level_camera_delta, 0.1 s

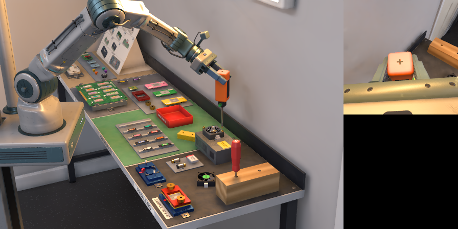R 165 658 1767, 76 56 -34, -41 0 -91, 42. Base. Camera 943, -1 41 91, 100 3 0

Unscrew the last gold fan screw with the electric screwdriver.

R500509500500500500490 B500500500
